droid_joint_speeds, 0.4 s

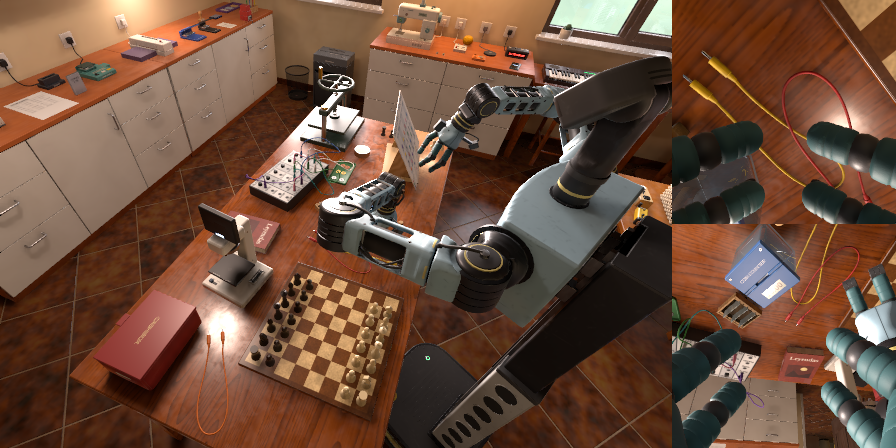R joints 108 63 -94 128 94 -71 -66, 441 -138 1146, 32 30 -90, -68 73 0, 48, tips 19 -32 131, 19 32 131, -19 32 131, -19 -32 131. L joints 84 22 -106 97 -98 73 153, 425 41 917, -1 1 -100, 25 97 1, 20, tips 19 18 109, 19 -18 109, -19 -18 109, -19 18 109. Torso joints 781. Base. Camera -9 654 1734, 50 -48 -72, -65 -76 5

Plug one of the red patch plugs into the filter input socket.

[0.00, 0.00, 0.00, 0.00, 0.00, 0.00, 0.00, 0.57, 0.000, 0.000, 0.000, 0.000, 0.000, 0.000, 0.000, 0.000, 0.000, 0.000, 0.000, 0.000, -0.13, -0.06, -0.06, -0.14, -0.09, -0.10, -0.03, 0.82, 0.000, 0.000, 0.000, 0.000, 0.000, 0.000, 0.000, 0.000, 0.000, 0.000, 0.000, 0.000, 0.000, 0.000, 0.000, 0.000]
